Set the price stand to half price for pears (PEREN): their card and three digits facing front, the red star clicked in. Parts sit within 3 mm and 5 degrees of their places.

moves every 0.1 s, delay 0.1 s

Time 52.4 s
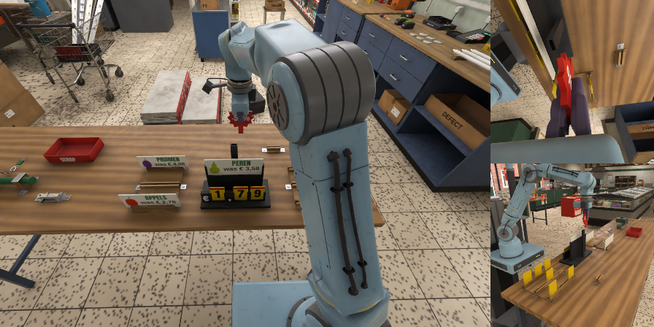C547 R491595381500600500497500600004e519531305

R492513490
R497510496
hold
hold
R500500500
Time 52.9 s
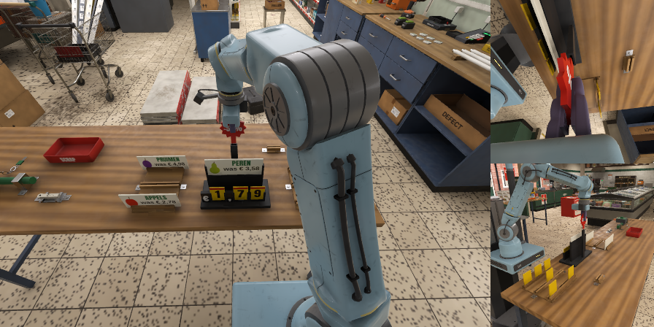C547 R488599377499600500497500600004e518531303

hold
hold
R500502500
R500504500
R500505501
R500505500
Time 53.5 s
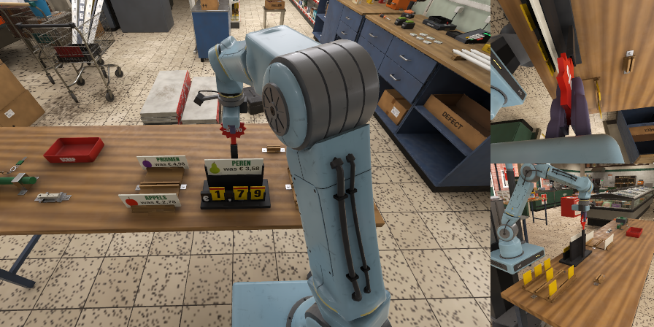C547 R488601377499600500497500600004e518531304

R500505500
R500503500
hold
hold
R500506500
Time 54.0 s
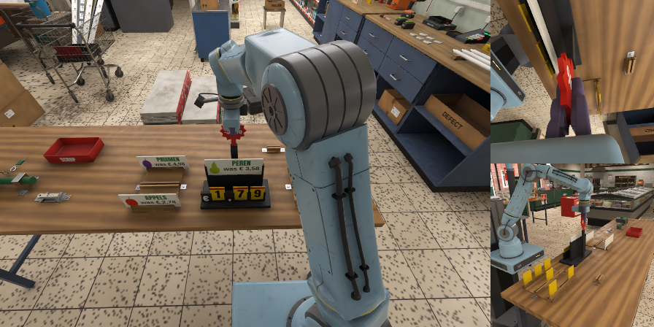C547 R488602377499600500497500600004e517531304

R500512500
R500511500
R500508500
R500508500
R500509500
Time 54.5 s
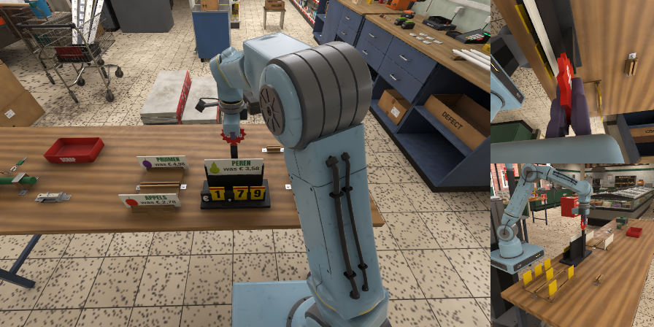C547 R488606378499600500497500600004e517532305

hold
hold
R500504500
R500500500
R500499500
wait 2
R500499500500500500540
R500499500500500500540
R500499500500500500540
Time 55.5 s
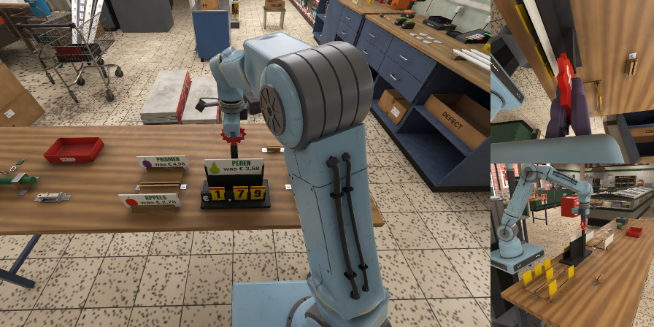C547 R488606377499600500497500600007e517532305

R500500500500500500540
R500500500500500500540
R500500500500500500534
hold
hold
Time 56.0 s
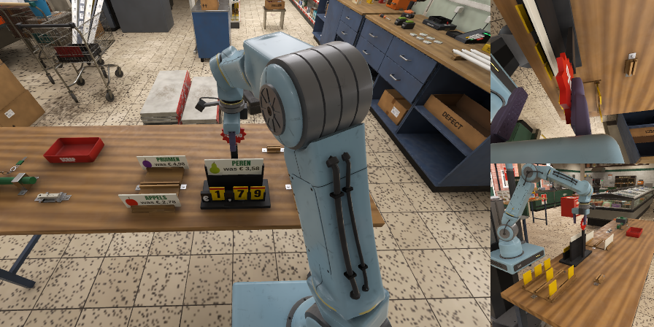C547 R488605377499600500497500600072e517532305

hold
hold
R500495501
R500486502
R500475502
R500465501
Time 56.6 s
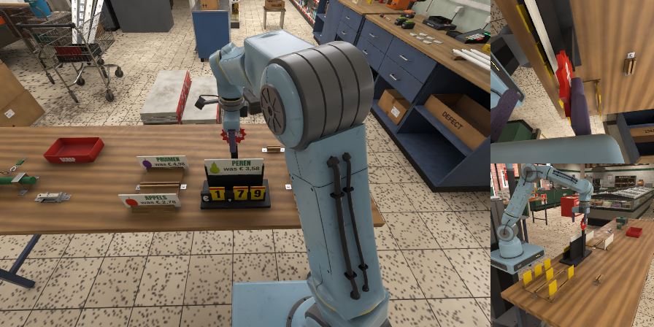C547 R488601378499600500497500600072e518531304

R503463497
R509464490
R514472483
R517482479
R514492482
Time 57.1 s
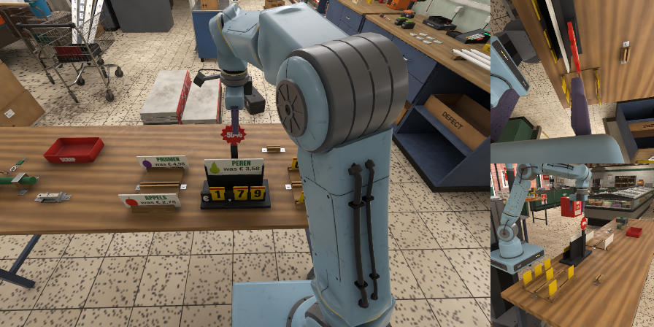C547 R493583373499600500497500600072e523526296

R507497491
hold
hold
hold
hold
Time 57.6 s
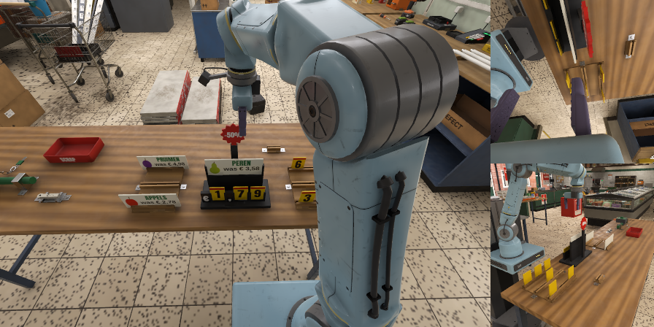C547 R495582369499600500497500600072e525525294

hold
hold
hold
hold
hold
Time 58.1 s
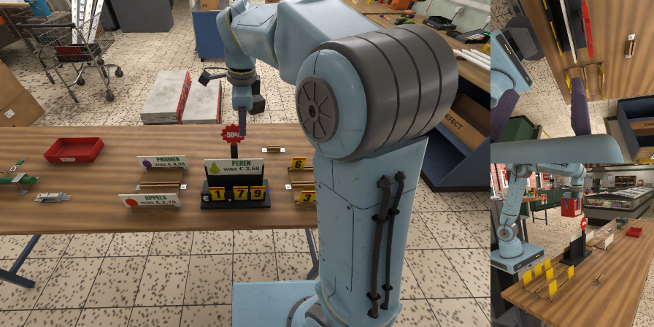C547 R495582369499600500497500600072e525525294

hold
hold
hold
hold
hold
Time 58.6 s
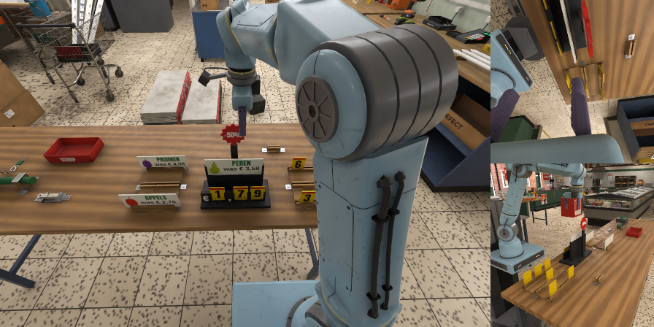C547 R495582369499600500497500600072e525525294

done
